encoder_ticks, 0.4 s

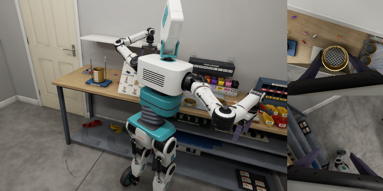R joints 94 137 -87 130 -89 96 -89, 130 -522 113, 0 0 -100, -99 13 0, 128. L joints 130 74 -104 101 -74 112 -102, 385 417 275, 0 -1 -100, 75 -66 0, 105. Torso joints 388. Base. Camera -870 -610 750, 68 57 -46, 67 -74 7
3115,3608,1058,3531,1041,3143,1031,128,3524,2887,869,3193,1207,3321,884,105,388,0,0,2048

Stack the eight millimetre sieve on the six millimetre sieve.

3115,3608,1059,3531,1041,3144,1031,128,3493,3055,871,3139,1060,3339,596,93,388,0,0,2048
